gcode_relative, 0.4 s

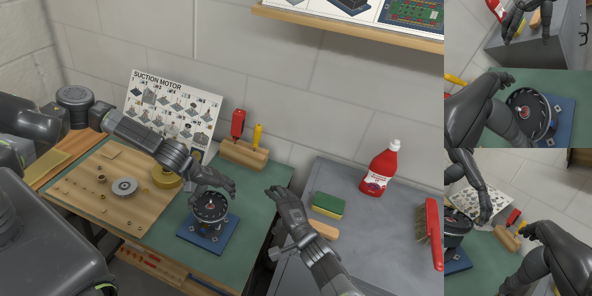R 554 -190 152, 34 55 -76, 50 58 64, 96, tips 15 -12 123, 21 106 124, 4 106 125, -13 107 122, -28 104 102. L 474 -27 141, 0 -5 -100, -84 55 -3, 96, tips 15 21 118, 21 -114 119, 4 -115 121, -13 -115 117, -28 -110 98. Base. Camera -24 -387 868, 63 43 -64, 61 -79 7

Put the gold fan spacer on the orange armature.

T2 G91 G1 X0.1 Y-0.1 Z6.0
T2 M100 (thumb) 0.0 -1.3 0.4
